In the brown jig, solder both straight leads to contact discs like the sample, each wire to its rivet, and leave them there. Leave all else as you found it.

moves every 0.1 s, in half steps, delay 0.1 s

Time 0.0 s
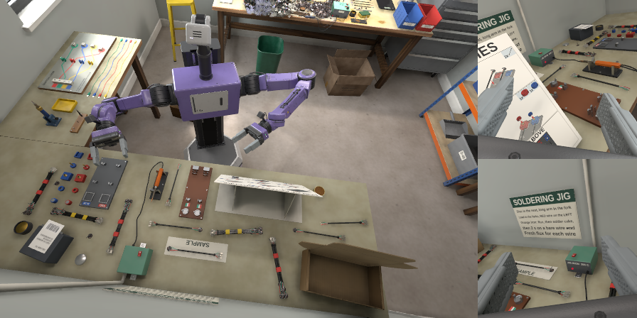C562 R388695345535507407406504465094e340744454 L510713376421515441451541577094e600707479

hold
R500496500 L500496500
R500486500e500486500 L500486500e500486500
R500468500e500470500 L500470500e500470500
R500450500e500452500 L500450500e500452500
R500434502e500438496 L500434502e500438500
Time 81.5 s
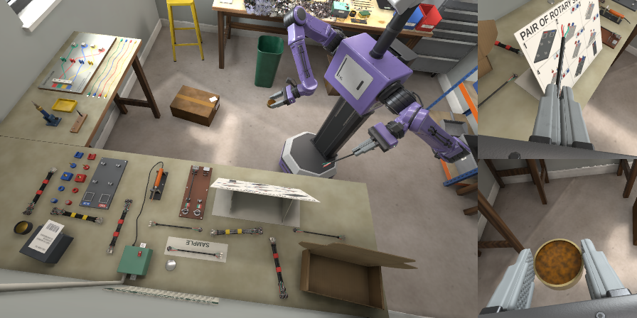C562 R559742476418557501502500600052e582659537 L613679355423557473467500594005e728690363

R500500498 L500500498 B484501457
L502500498 B489501469
R500500496 B493501480
L502502496
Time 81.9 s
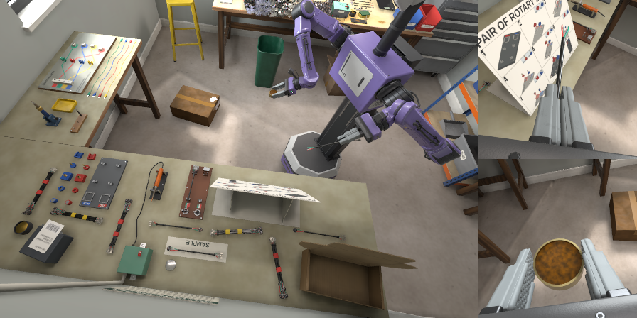C562 R563742490418557509511500599052e592659549 L605679365420557480476500597005e720690362

R498500494 L500502496 B505501498
B514501501
B525501501
B534501500
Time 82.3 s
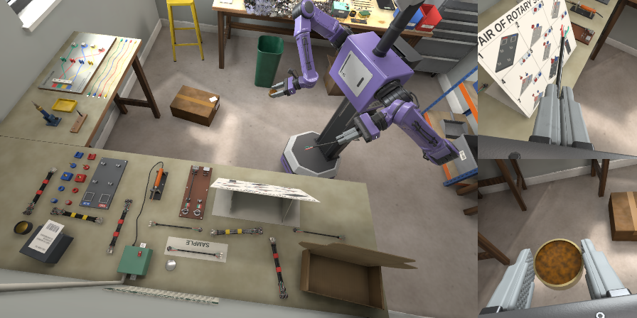C562 R559741487418557509511500599052e587659547 L603679363420557480476500597005e717690360

B543500500
R496502500 B551500500
B559500502
R498500500500498500500 B565500505
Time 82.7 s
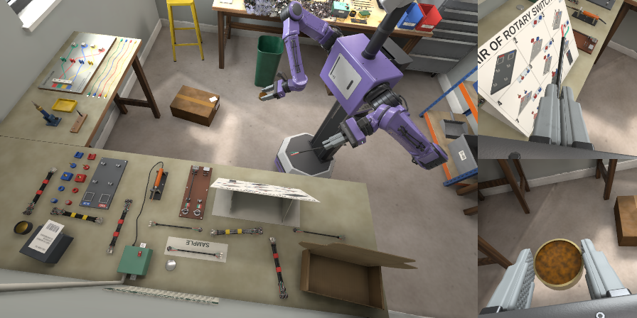C562 R541741480418557508510500600052e569659539 L585679356420557479475500597005e699690354

B570500505
B574500506
B576501507
L500500500 B576501507
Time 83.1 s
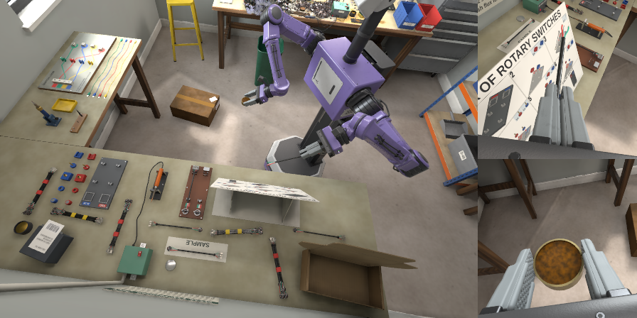C562 R514742468418557506507500600052e541659528 L560679344421557478473500596005e675690345

B575501506
B574500504
B571500505
B566500505
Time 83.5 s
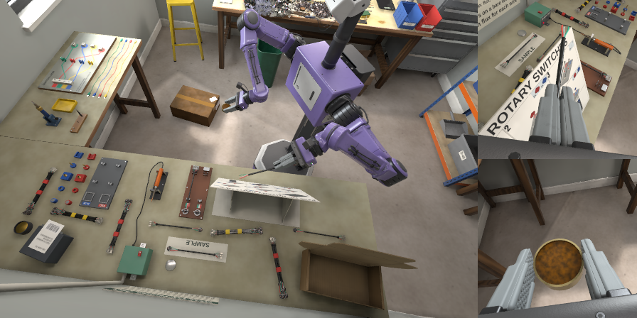C562 R486742455418557505506500600052e513659516 L535679332421557477472500596005e650690335

B559500506
B552500505
B544500504
B536500504
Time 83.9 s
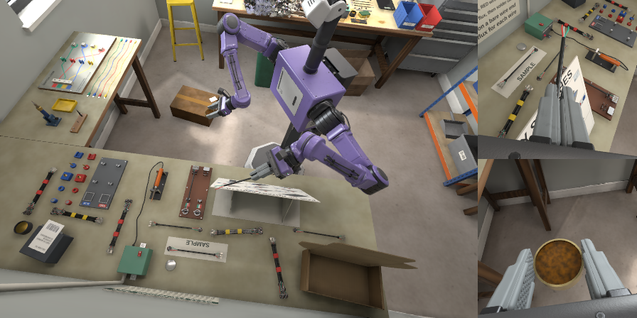C562 R466742445418557504504500600052e492659506 L516679322422557475470500595005e632690327

B526500503
B516500502
hold
hold
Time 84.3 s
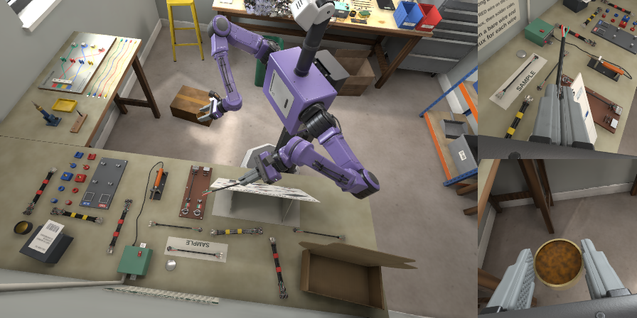C562 R459742441418557503504500600052e485659503 L509680319422557475470500595005e625690324

hold
hold
hold
hold
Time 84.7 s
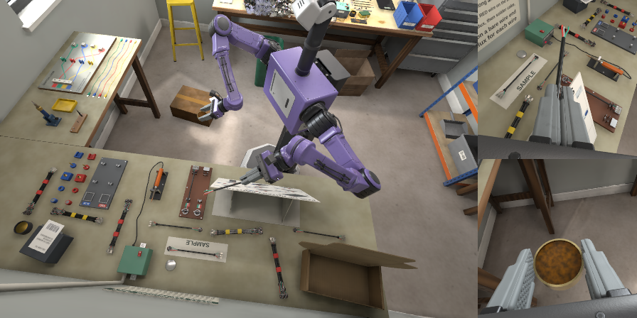C562 R460742441418557503504500600052e485659503 L511679319422557475470500595005e626690324

hold
hold
hold
hold
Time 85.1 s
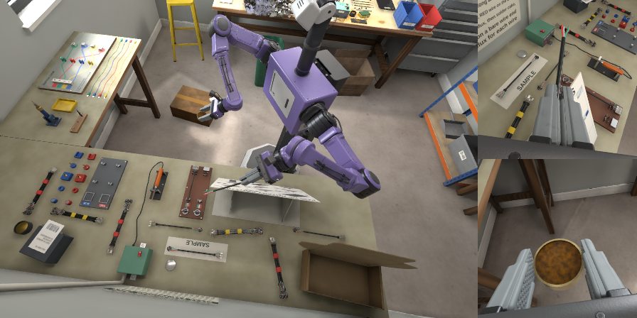C562 R460741441418557503504500600052e485659503 L511679319422557475470500595005e626690324

hold
L492478517500494500500
L486452535500486500500
L470426559500474500500
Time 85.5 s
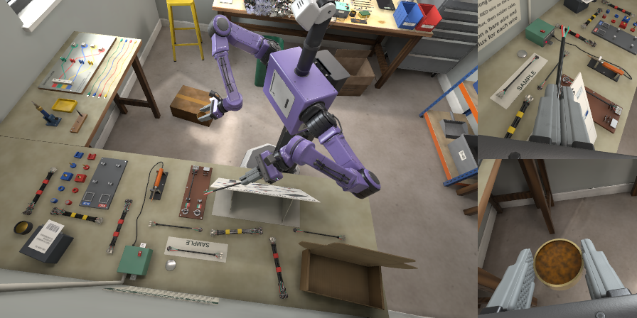C562 R460742441418557503504500600052e485659503 L510677321422557473468500595005e624689324

L454416574500466500500
L433426581498458502500
L415450581498452502500
L398486574498450502500
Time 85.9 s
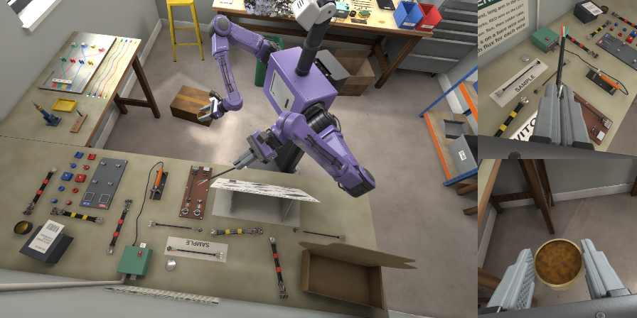C562 R460742441418557503504500600052e485659503 L502666332429557459450500587005e608674322

L387520562500452502500
L382554548500454502500
L383578538500458502500
L388596528498460502500
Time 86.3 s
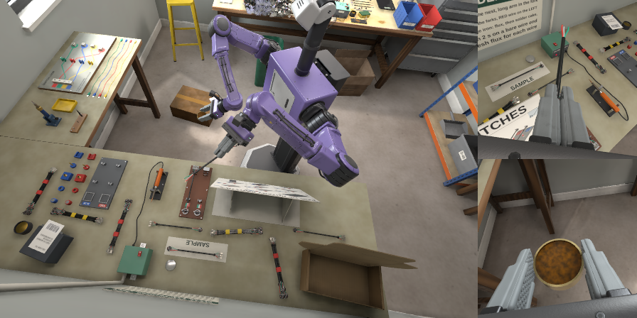C562 R460742441418557503504500600052e485659503 L485671340441557443430500572005e585661327

L395610521498462502500
L402618516498464502500
L408626514498466502500
L416632511500466502500
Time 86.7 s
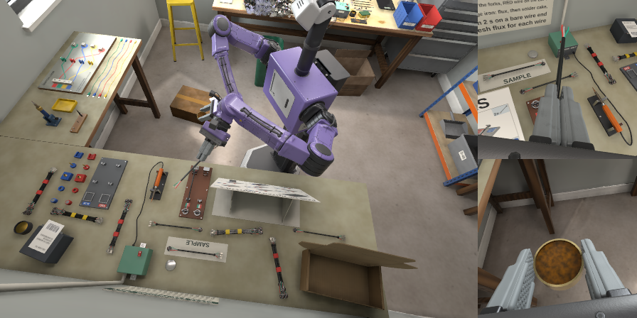C562 R460742441418557503504500600052e485659503 L469687343454556432417500556005e565660335

L425638510500468502500e390552555
L437642509500468500500e398564555
L451648511500466500500
L470652513500466500500
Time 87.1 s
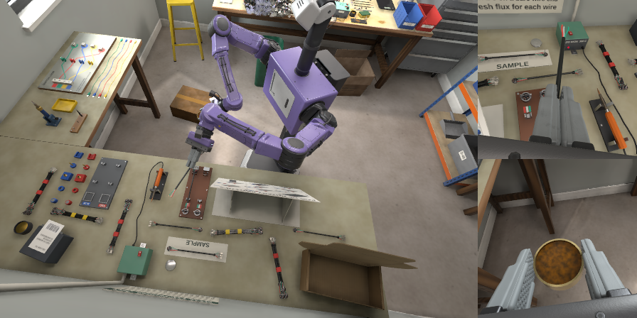C562 R460742441418557503504500600052e485659503 L459708344466556424409500541005e549668343

L492654515500464500500
L520650516500466500500
L544642519500466500500
L560628519500472500500
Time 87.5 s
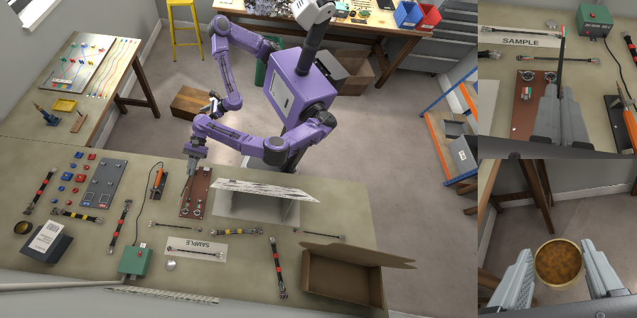C562 R460742441418557503504500600052e485659503 L459730347480556419403500524005e540678350

L565614517500476500500
L555596514500482500500
L539578508
L522552504
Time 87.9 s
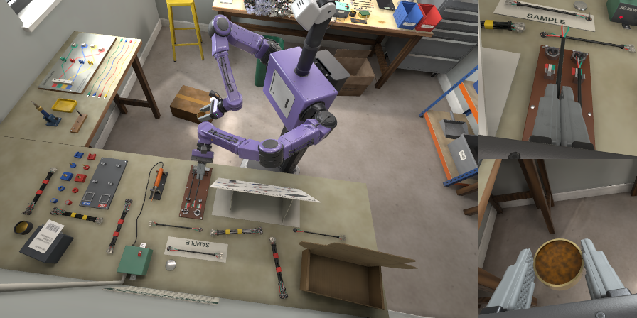C562 R460742441418557503504500600052e485659503 L468746349489556418401500513005e538685351

L510530503
hold
hold
hold
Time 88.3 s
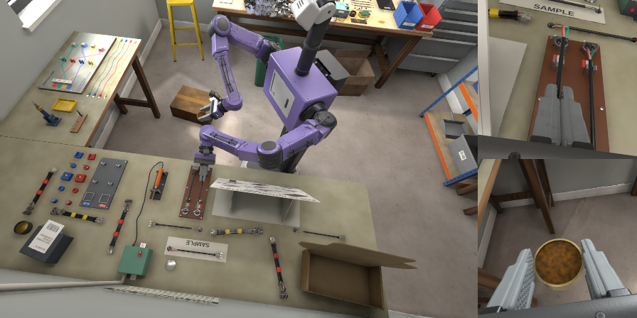C562 R460742441418557503504500600052e485659503 L469750349490556418401500512005e538687351

hold
L500512502
L500524502
L500536504
L498540504
L500538504
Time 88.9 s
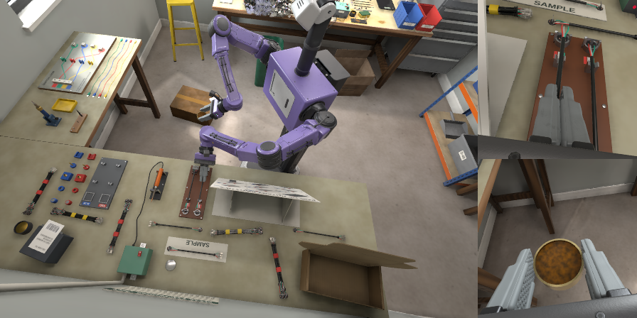C562 R460742441418557503504500600052e485659503 L469753350490556418401500512005e537689352

L500534502
L500528500
L500524500
L499514494
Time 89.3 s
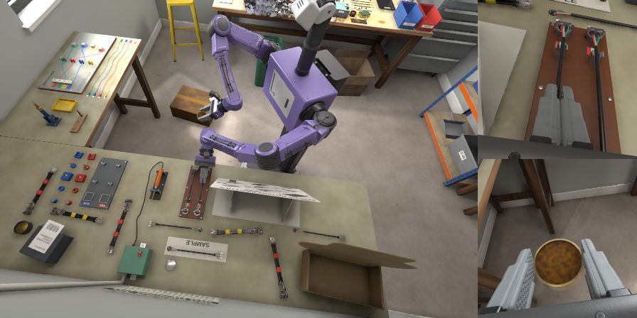C562 R460742441418557503504500600052e485659503 L469759350490556418401500512005e537692353

L499508490
hold
hold
L499504494
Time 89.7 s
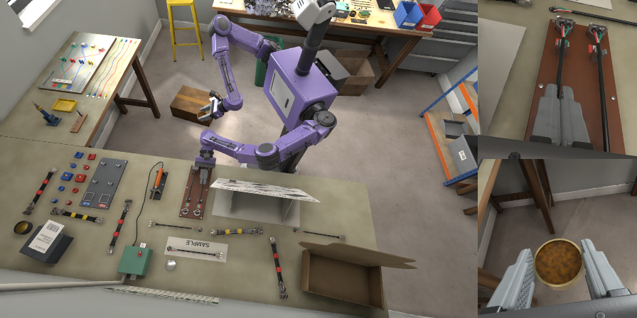C562 R460741441418557503504500600052e485659503 L469760349490556418401500512005e537693352

hold
hold
hold
L498502500
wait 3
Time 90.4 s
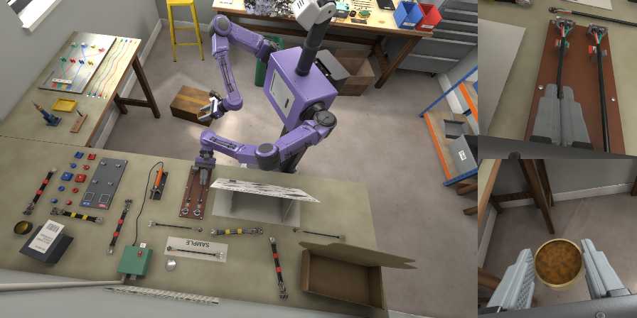C562 R460741441418557503504500600052e485659503 L469760349490556418401500512005e537693352

L498502498500500500515
hold
hold
L502498500
